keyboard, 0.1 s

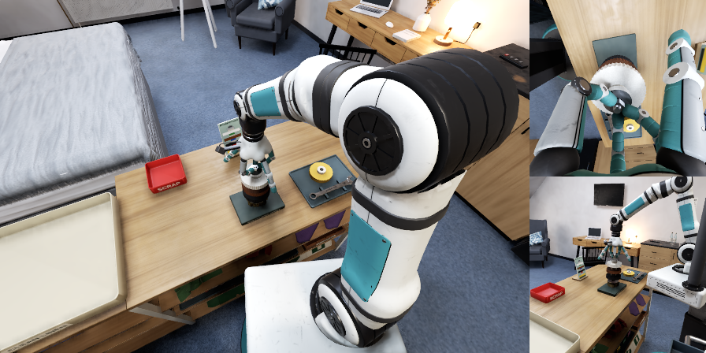R -31 588 461, 0 100 -1, 61 0 79, 15, tips 0 -16 132, 100 -32 140, 8 12 132, -9 13 132, -100 -32 139. Base. Head -5 54. Camera 821, 0 81 59, 100 0 0

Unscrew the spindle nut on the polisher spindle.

> q11 x15 index -1 0 1 little 2 1 1
